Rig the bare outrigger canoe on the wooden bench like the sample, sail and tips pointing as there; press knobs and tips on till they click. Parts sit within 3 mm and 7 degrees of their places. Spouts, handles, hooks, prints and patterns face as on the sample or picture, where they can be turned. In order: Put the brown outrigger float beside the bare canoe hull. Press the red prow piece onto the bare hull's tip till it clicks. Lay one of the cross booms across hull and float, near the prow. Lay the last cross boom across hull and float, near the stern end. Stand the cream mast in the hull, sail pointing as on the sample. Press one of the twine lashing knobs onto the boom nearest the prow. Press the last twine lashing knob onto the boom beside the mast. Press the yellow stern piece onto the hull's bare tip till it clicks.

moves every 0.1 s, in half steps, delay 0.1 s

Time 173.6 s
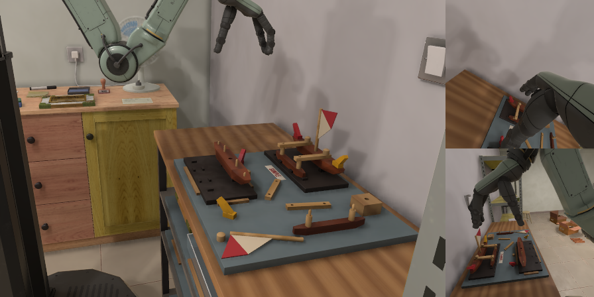C521 R514530525500600500599500516115t519487648i527625649m505626650r484626645e431540512

hold
Rm500498500
Ri497500500m500477498r500488501
Ri495500500m501448482r500451492
Ri493500499m502435455r502430465
Rm502453449r503440438
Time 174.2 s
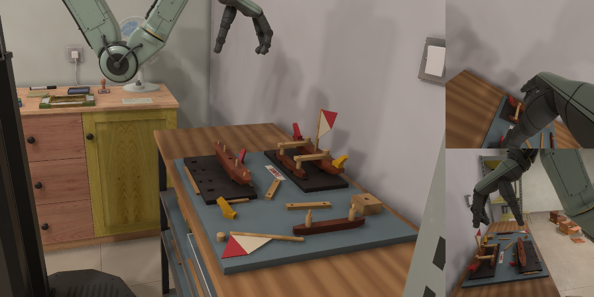C521 R514530525500600500599500516092t519487648i522623649m506573631r483577636e431540512

Rm502479464r504471444
hold
Rm501498492r500500491
Ri500501500m500500494r500500498
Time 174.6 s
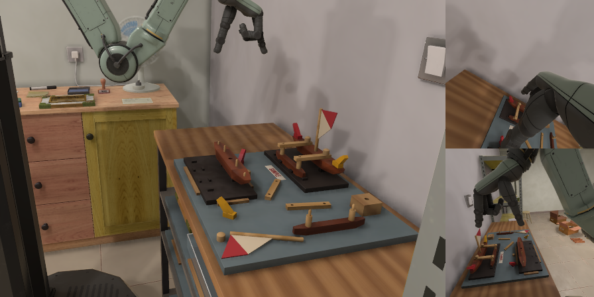C521 R514530525500600500599500516080t520487647i520621650m508552594r487548581e431540512

R506506488500502500500t500503501i500497500
R512518470500504500500t500507501i500494500
R521530448503510500500t500510501i500491500
R529538429503518500500t500511500i500490500
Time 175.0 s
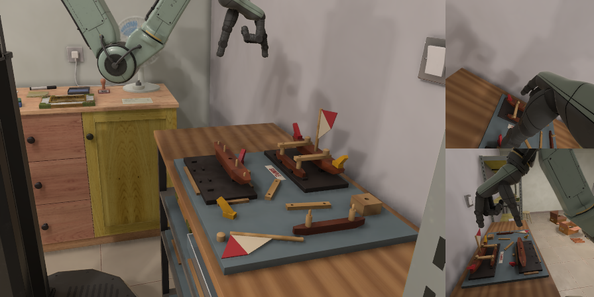C521 R516534519500600501599500512070t520494649i520614650m508553590r487548580e430540509

R533542419502524499500t500510500i500490500
R535546414503530498500t500510500i500489500
R533546416503534498500t500511500i500489500
R532546417503536498500t500512500i500489500
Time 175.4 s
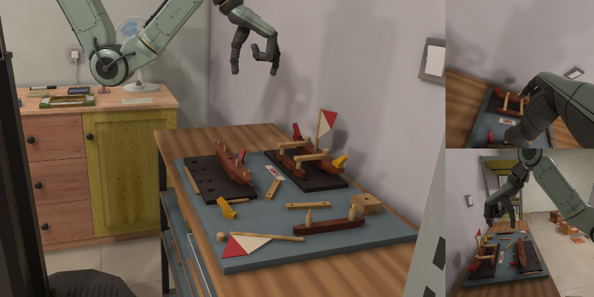C521 R524543500500600504600500491051t520507649i520601650m508553590r487548580e428541504

R530544421503536498500t500511500i500489500
R529542424503538498500t500510500i500489500
R529540427502538496500t500510500i500489500
R529538429503536495500t500510500i500489500
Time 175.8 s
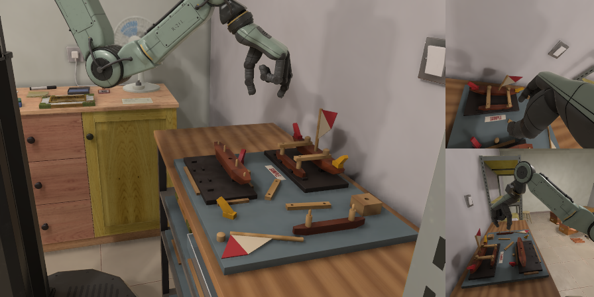C521 R530553483503600507593500464031t520520649i520587650m508552590r487548580e427541501

R527536431503536495500t500510500i500495500
R525536432502538496500t500510500i500496500
R527538433502538496500t500503499i501494499m500500499r500500499
R527536433501538494500t501513497i503482496m500500497r500500497
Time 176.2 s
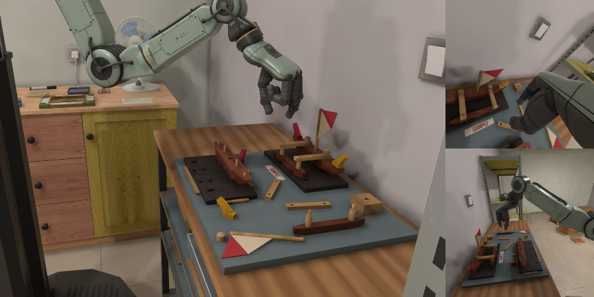C521 R536561468508599509580499439016t520531649i520580650m508552589r487548580e429540498

R525536432501538494500t500501500i500499500m500500501r499500500
R525538432501538494500t500503500i500499500m500500501
R530538431501536494500t499497501i498509502r500500501
R530538428499536496500i499505501
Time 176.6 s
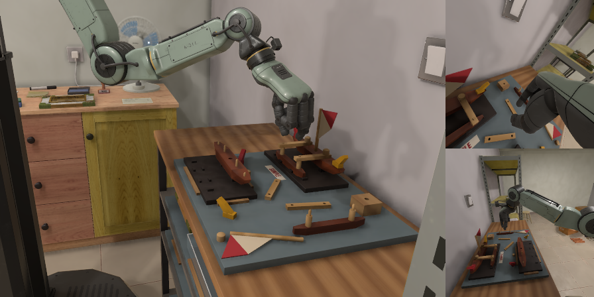C521 R542570453513599508560498420010t520534648i521575649m508552590r486548580e434537495

R530540425499538496500
R532544421501538494500
R531542423499534493500
R530538428498528494500
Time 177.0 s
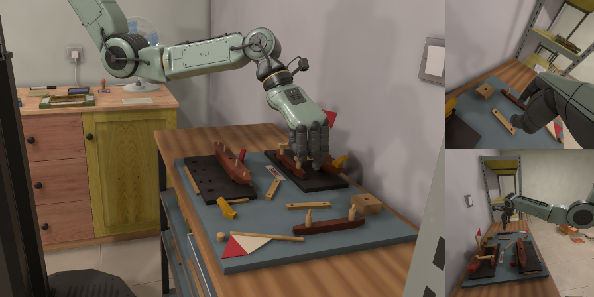C521 R549580435518598505536498407013t519534648i521579650m508553590r487548579e443531489

R528536435498524497500
R524534443498520497500
R522532450498516497500
R519530462498512497500
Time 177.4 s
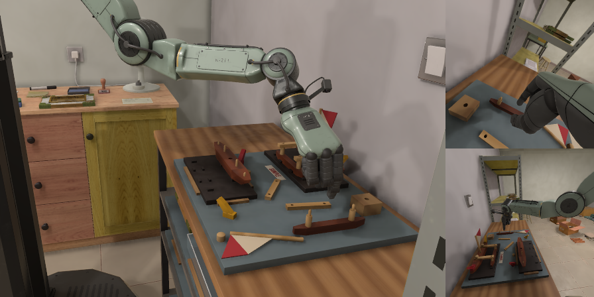C521 R554588422520598501521497402013t519534648i521579650m508553590r487548579e453521483

R514528476499508498500
R507520489
R503506498
hold
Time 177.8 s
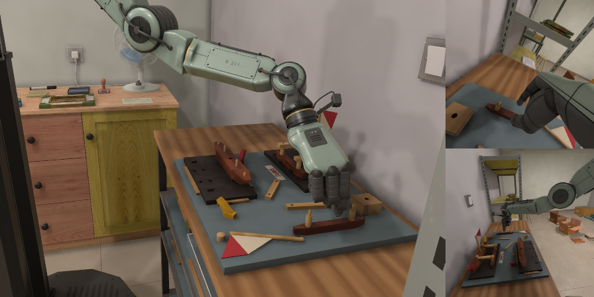C521 R556592419521598500518497402013t519534648i521579650m508553590r487548579e458515480

hold
hold
hold
Re498510501
R500498500e494522502
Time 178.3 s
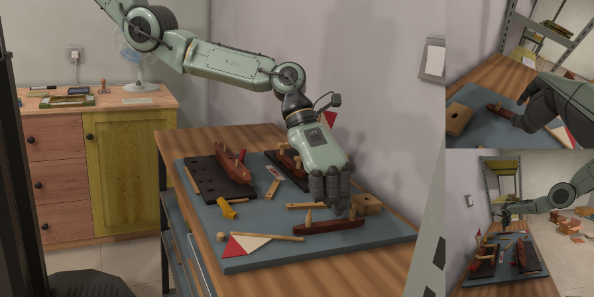C521 R556592419521598500518496402013t519534648i521579650m508553590r487548579e458516480

R500498500e492532503
Re492536503
Re492540503
Re494544502
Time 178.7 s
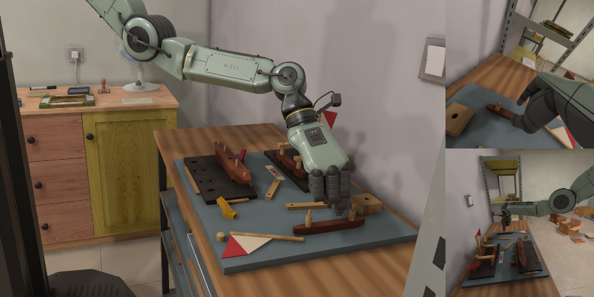C521 R556592419521598500518496402013t519534648i521579650m508553590r487548579e456524481

Re494546502
Re496544501
Re498542501
Re498538501
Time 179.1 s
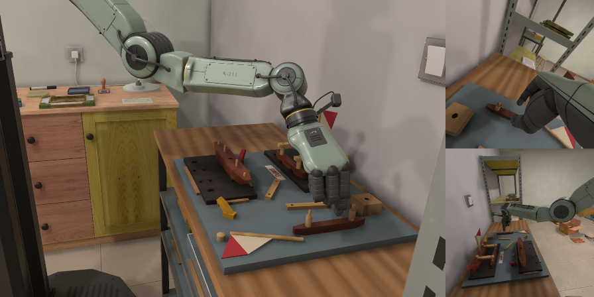C521 R556592419521598500518496402013t519534648i521579650m508553590r487548579e455534481

Re500534500
Re500530500
Re500524500
R500502500e500518500
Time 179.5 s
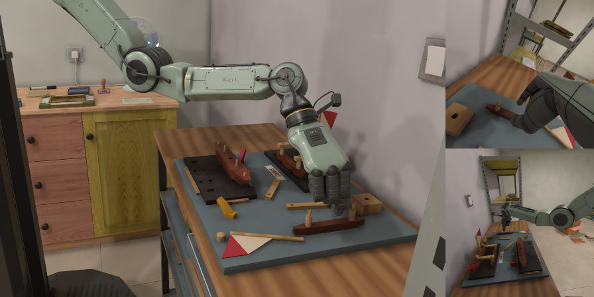C521 R556592419521598500518496402013t519534648i521579650m508553590r487548579e455541481

Re500510500
hold
hold
hold
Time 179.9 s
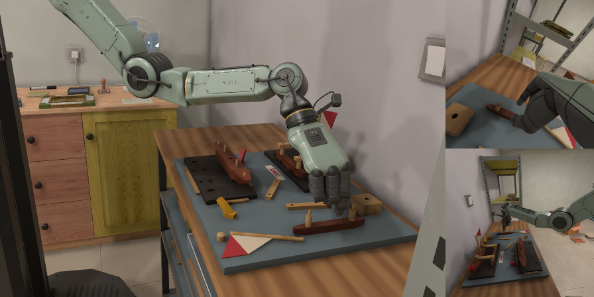C521 R556592419521598500518496402013t519534648i521579650m508553590r487548579e455542481

hold
R504518499502500499500
R506536498
R506540498
R507536499499500498500
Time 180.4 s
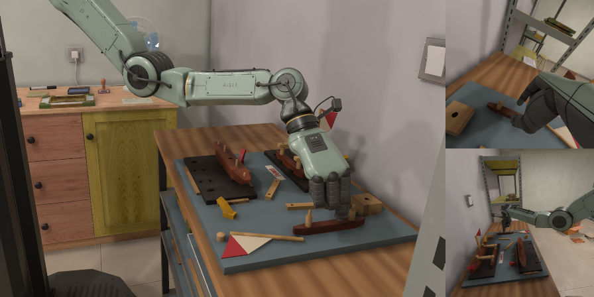C521 R557597418521598501518497402013t519534648i521579650m508553590r487548579e456541481

R504528502
R502520503t500501501i500498500
R501510502t500504501i500495500
R500506500t500505500i500494500
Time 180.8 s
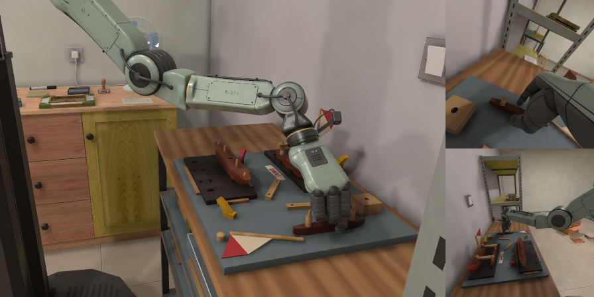C521 R558603419522598500517497402012t519534649i521578650m508552590r487548579e457540481

Rt500506500i501494500
Rt500506500i501494500
Rt500505500i501494500
Rt500503499i500496499
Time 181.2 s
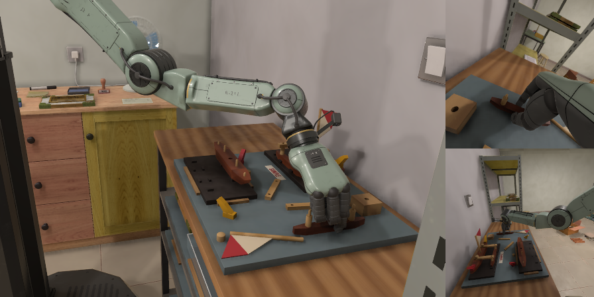C521 R558603419522598500518497402005t520538649i521572651m508552590r487548579e457540481

Rt500508497i501492497m500500497r500500498
Rt501514495i502487495m500500496r500500496
Rt501515495i502487495
Rt501516495i502486495m500500496r500500496
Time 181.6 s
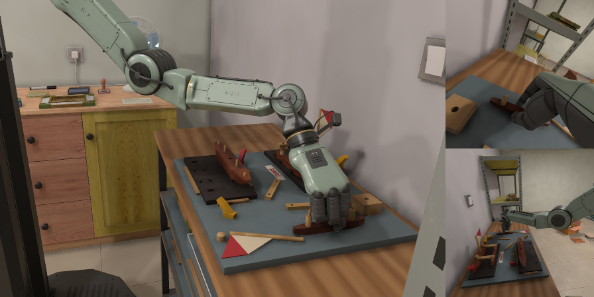C521 R558603419522598500517497402003t520539649i521570650m508553586r487548576e457540481

R499498498t501515496m500500496r500500497
R493482501t501510497i502491497m500500496r500500497
R485464504500496500500t501507498i501494498m500500496r500501497
R471458508501490502500m500500496r500501497
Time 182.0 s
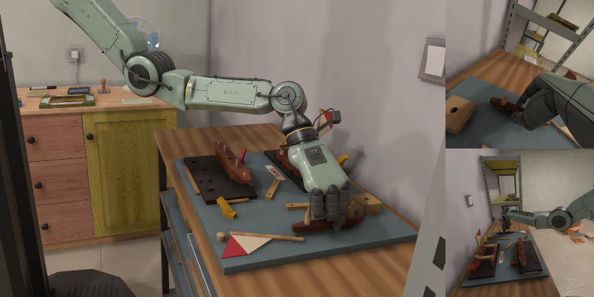C521 R556599419522598501519496402003t520539648i522571650m508553581r487549572e455543481

R458460508503484500500t501508498i501492498r500501497
R450464511503480500500t501511497i501490497m500500497r500501497
R443464512503474500500t501512497i502488497m500501497
R440462514501470502500t501514496i502487496r500501498
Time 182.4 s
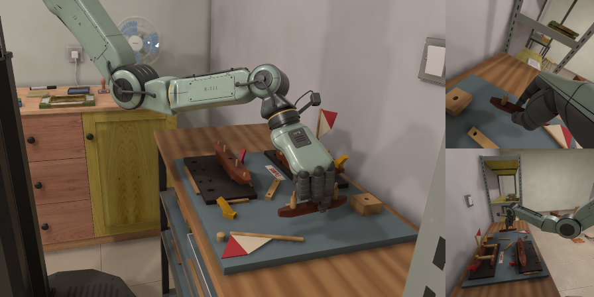C521 R546591421521598505533498406003t520539648i521571650m508553577r487550569e443553483

R437464517502468503500t501515496i502486495r500502499
R438468521504466502500
R439474522504464502500t502515496
R441480526504462502500
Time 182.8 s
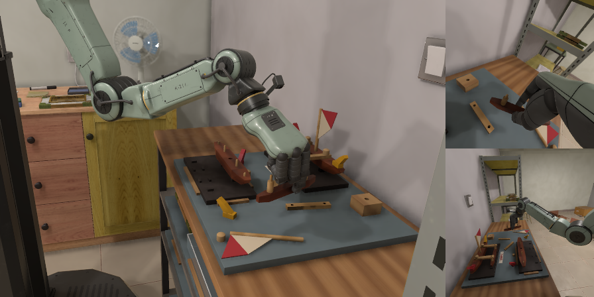C521 R532584426518598511556499417003t519540649i521570650m508554576r487552568e432559483

R444484529505462503500
R446488532504464505500
R450492534502464503500
R452496535502464503500
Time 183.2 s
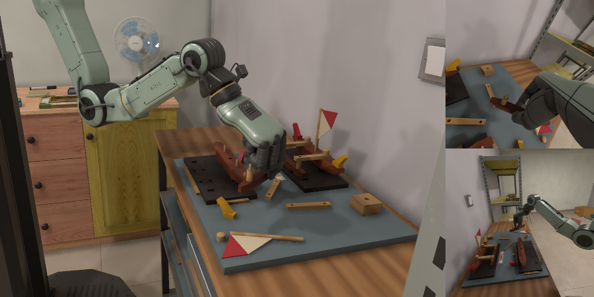C521 R520581433512598517577501436003t519540649i521571650m508554576r487552568e424563484

R453498537504464505500
R452502540504464505500
R455504540502464503500
R456508545502462503500
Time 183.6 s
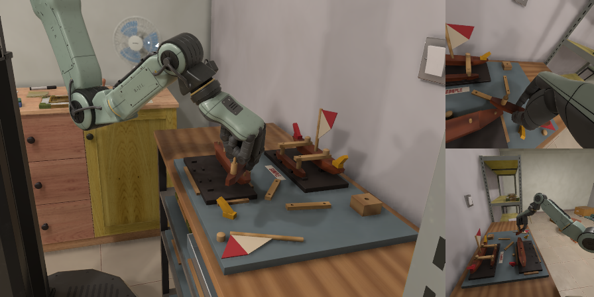C521 R509581442505598520591504458003t520540649i521571650m508554576r487552568e418566486

R457510549504462505500
R458512550502464506500
R462516555501464504500
R462520562502464503500
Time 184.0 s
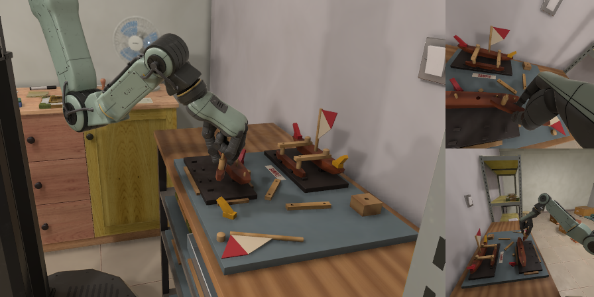C521 R499583453496598520599507485003t520540649i521571650m508554576r487552568e413568489

R462526568501464504500
R463530572501464504500
R466532570501470504500
R471534561502478503500
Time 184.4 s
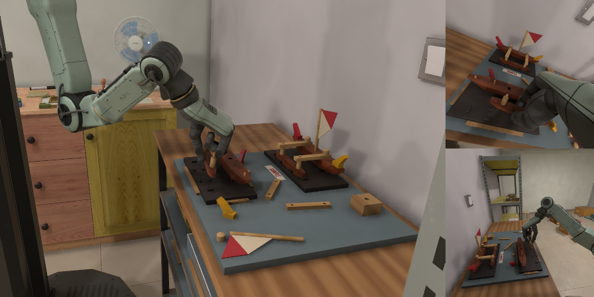C521 R491590469489598518599509511003t520540649i521571650m508554576r487552568e406571496

R482534542501486502500t502512496i502488496
R492530522501492502500t502511497i502489497m500500499
R496520508t502509497i502491497
Rt501507498i501494498
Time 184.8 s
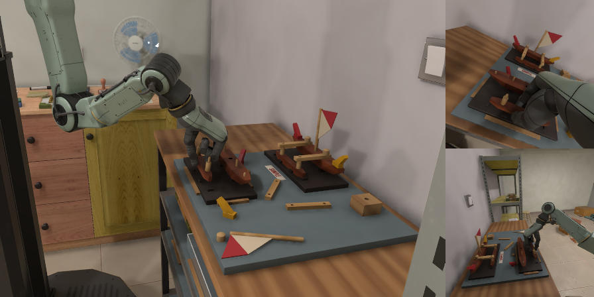C521 R488596475486597518598510518004t520540649i522571650m508554576r487552568e402572499

Rm500500501
Rm500500502r500499501
hold
R499506498499498498500
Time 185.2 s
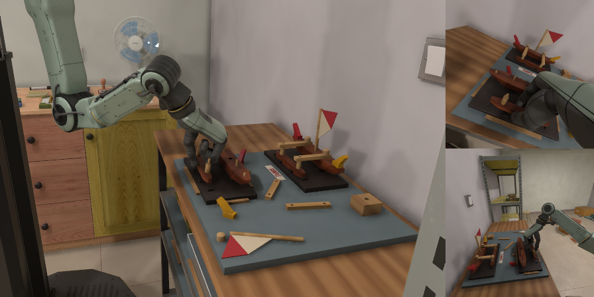C521 R488596475487597518598510518004t520539648i522571650m508554577r487551568e402572499

R497512500498498497500
R497514500
R498512501499500498500
R501506502
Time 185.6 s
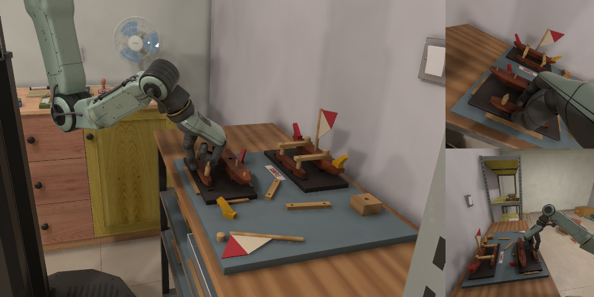C521 R488599475488598517598509519004t520540648i522571650m508554577r487551568e400572501

R507502502
R507502502500500497500t501506499i501492498
R504502502501500494500t501507499
R500504500503500488500t502510498i501492498
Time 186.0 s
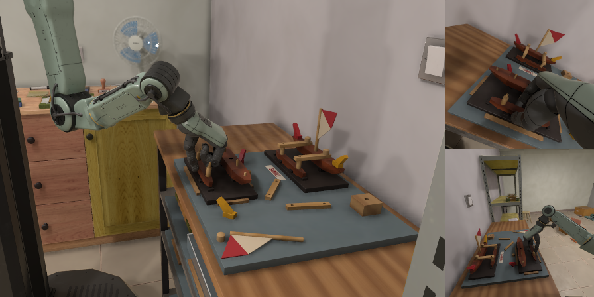C521 R489599475490598517598507519005t520538649i522570650m508554577r487551568e400572501

R496504498506500482500t502513497i501492498m500500499
R493504498505500483500t502515496i501491497r500501499
R495504497503500490500t502516495i502489496
R498504497t502516495i502487495
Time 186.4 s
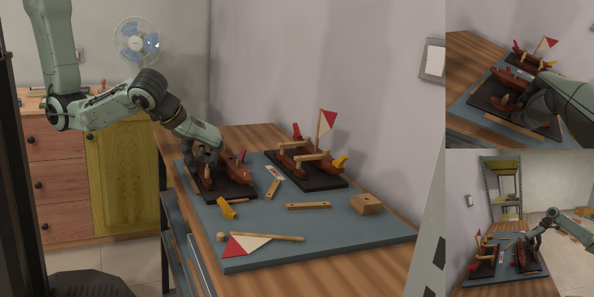C521 R488599475500598520598496519004t520539649i521570650m508554576r487552568e396573503

hold
Rt502513496i502487496m500500499
Rt501514496i502486496
R500502500t501511497i502489497
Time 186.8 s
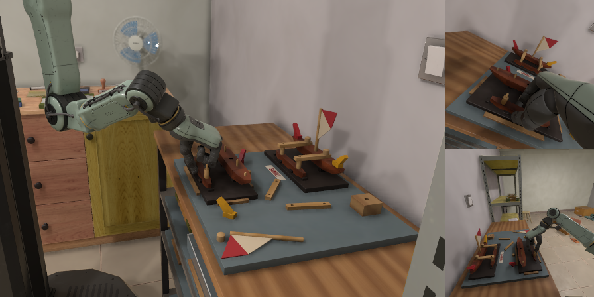C521 R488600474500598520598496519003t520540649i521571650m508554576r487552568e395573503

Rt501504499i501495499
R500504500t500499500i500500499m500500501
Ri500500499
R500502500t500499500i500501500
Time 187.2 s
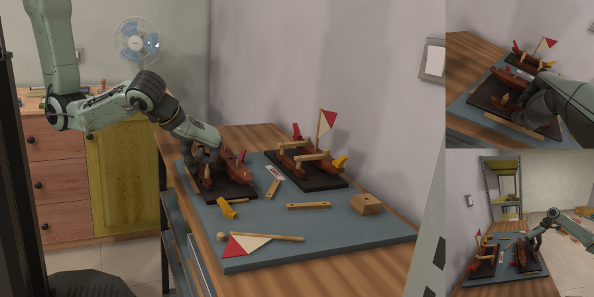C521 R488600474500598520598496519005t520539649i521572650m508554576r487552568e395573503

Rt500498500
R500498500t500496500i499502500
R499478498t500493500i499506499m500500502r500499503
R502456496499502498500t500495500m500499506r500497507
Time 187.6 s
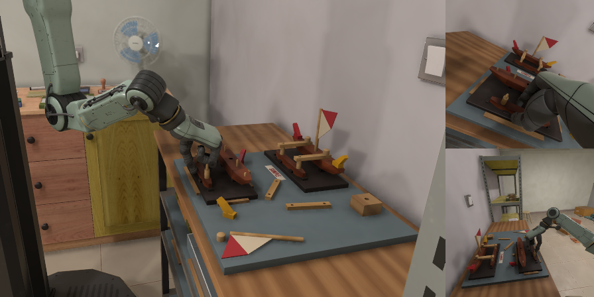C521 R488598474500598520598496519010t520535649i521575650m508554577r487552568e396573503

R507440499496508498500t499498500m500499505r500497508
R513436510490512497500i500501500m500499508r500498508
R523438523485520497500m500500506
R531444537482526496500t500501500m500500506r500500503
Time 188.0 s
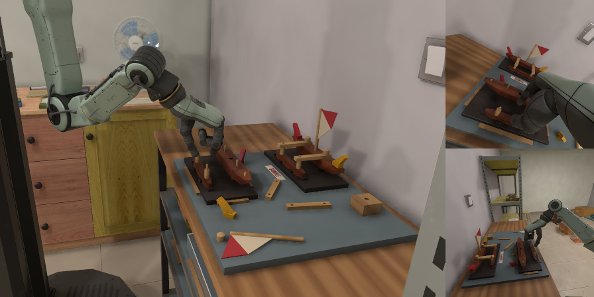C521 R491585476504599513599495510013t519533649i521579650m508552585r487548578e398573503

R533456543480528498500r500500502
R536468543479528499500m499500502
R539480543480528500500m499500502
R539490543480528500500
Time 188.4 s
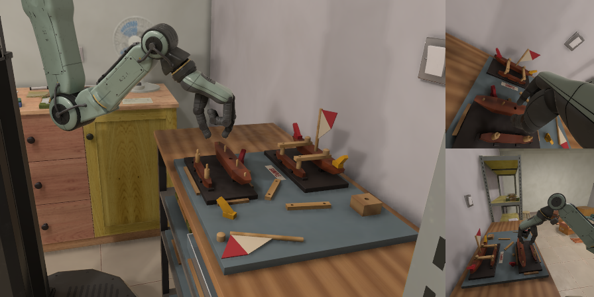C521 R499577484505600496599494489013t520534649i521579650m508552589r487548580e400572506

R537500544480528500500m500500501
R537508544480528503500
R540518545480528503500
R542532544479528506500
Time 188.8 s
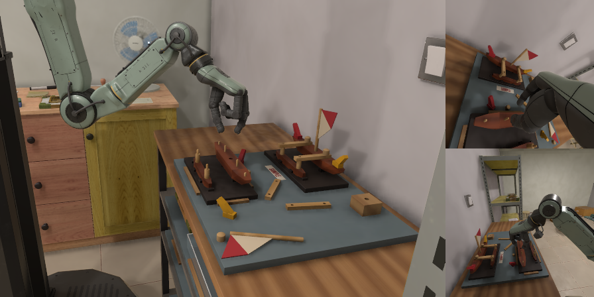C521 R508579494500598480594493468013t520534649i521579650m508552590r487548580e406572510

R539542540479526506500
R536550536481524505500
R527550527488518504500
R515542513494510502500
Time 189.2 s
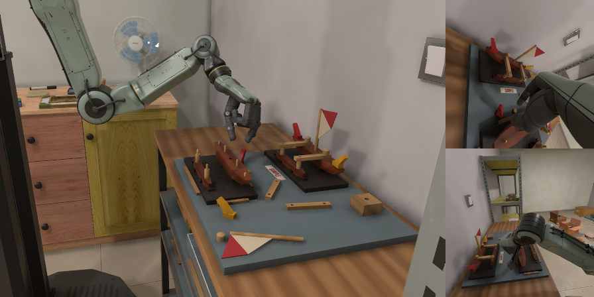C521 R515589501491594468587492452013t520534649i521579650m508552590r487548580e414570515

R505528503497504500500
R500512500500502500500
hold
hold
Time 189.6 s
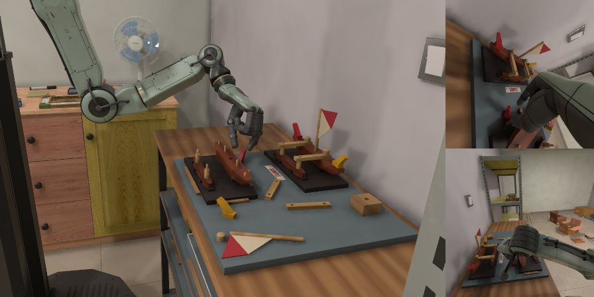C521 R516593501490594467586492450013t520534649i521579650m508552590r487548580e414570515

R500514497t500501500
R498528494
R497532492500502500500t500506499i500496499m500500498r500500499
R497530492t500501500i500499500m500501500r499500500
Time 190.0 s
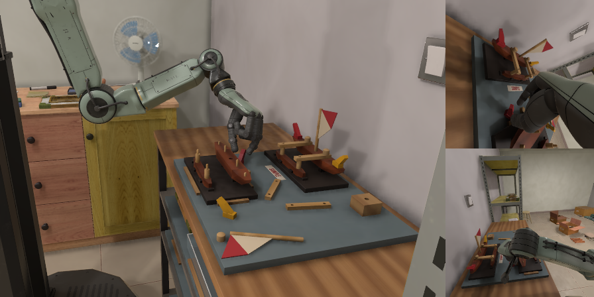C521 R515597500490594467586492450011t520535648i521578650m508552589r487548580e413570515

R496524495t500503500i500498500m500500499r500500499
R498516497t501506499i501494499m500500497r500500497
R499510498t500501500i500499500m500500501r500500501
R500506500t500503501i500498501
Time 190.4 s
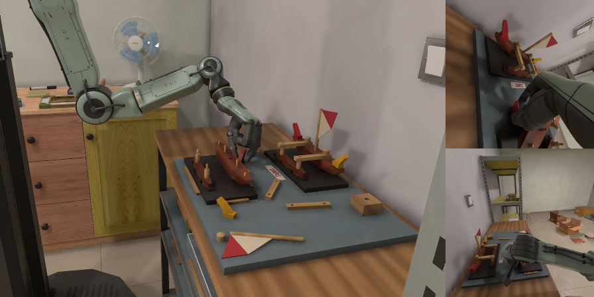C521 R515601500489594467586492449003t520541648i521574649m508552587r486548578e411570514

R500502500t499501501r500500502
Rt500503500i500497500
Rt499505500i500495500
Rt500505500i501495500
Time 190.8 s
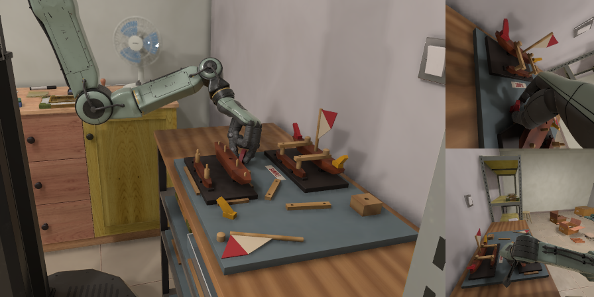C521 R515602500490594467586492449001t520542649i521572650m508553590r486548580e411570514

Ri501495500
Rt501503499i501496499m500500499
Rt501508497i501491497m500500497r500500497
Rt502513495i502487495m500499496r500500496
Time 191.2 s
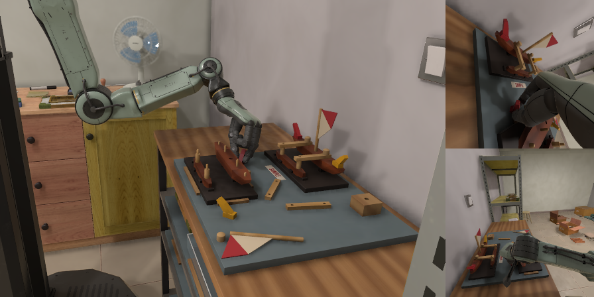C521 R515602500490594467586492449000t520544649i522570650m508553589r486548579e411570514

R500498500t502514495m500500496
R500484503500498500500t501515495i502486495m500500496r500500497
R499470508500496500500m500500496r500500497
R498468524500488500500m500500496r500500497
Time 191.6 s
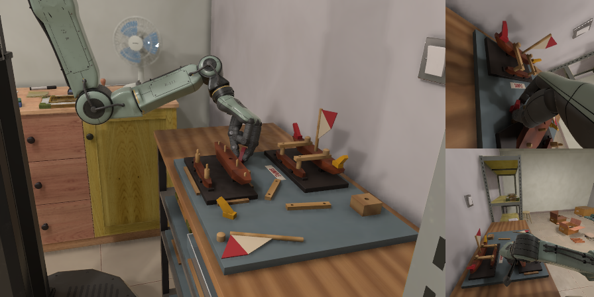C521 R515598500490594467587492451000t519545648i521570650m508553583r486548575e411570514

R497472538500480500500m500500496r500501497
R493474546500474500500m500500496r500501497
R487476548500468500500
R481474540500466500500m500500497r500501497
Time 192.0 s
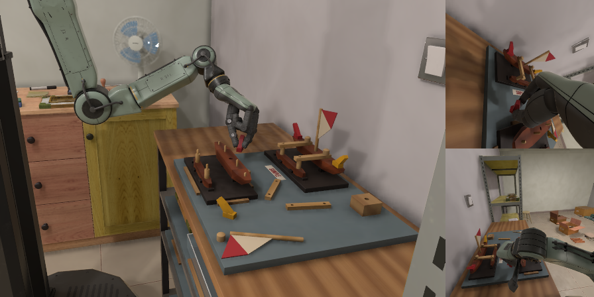C521 R514592510497594465595492469000t519545648i521570650m508553579r486549571e408571515

R475470530500466500500
R467470513500466500500t502514496m500501498r500501498
R462470497501466502500
R461472480501466502500m500501499r500501499
